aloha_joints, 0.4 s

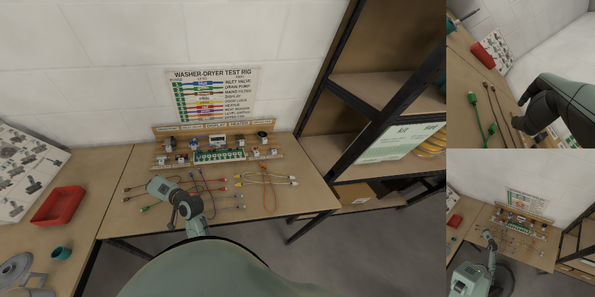R joints -4 -11 132 39 -56 -52, 538 168 913, 62 23 -75, 47 66 58, 14, tips 20 33 148, 21 80 150, 8 52 89, -13 49 80. Torso joints 565. Base. Head -17 46. Camera 107 -23 1547, 67 -20 -72, -29 -96 0
[-0.073, -0.186, 2.312, 0.687, -0.976, -0.909, 0.12, 0.020, 0.033, 0.148, 0.021, 0.080, 0.150, 0.008, 0.052, 0.089, -0.013, 0.049, 0.080, 0.565, 0.000, 0.000, 0.000, -0.296, 0.800]

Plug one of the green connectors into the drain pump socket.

[0.059, -0.043, 2.220, 0.995, -1.351, -1.454, 0.12, 0.020, 0.033, 0.148, 0.021, 0.079, 0.150, 0.008, 0.052, 0.089, -0.013, 0.049, 0.079, 0.565, 0.000, 0.000, 0.000, -0.296, 0.801]
